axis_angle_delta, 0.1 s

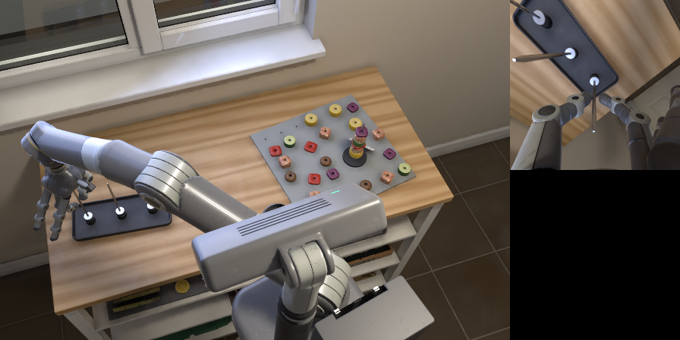R 656 404 981, 0 0 -100, -50 87 0, 12, tips 0 -18 176, 30 124 157, 0 17 178, -30 124 157. Base. Camera -228 314 2266, 48 -26 -84, -48 -88 0

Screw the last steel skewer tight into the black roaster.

position: 0.0 -0.1 0.0; rotation: 0.00 0.00 1.00 25.5; gripper: 1.0; thumb: 0.0 0.2 0.0; index: 0.0 0.0 0.0; middle: 0.0 -0.2 0.0; ring: 0.0 0.0 0.0
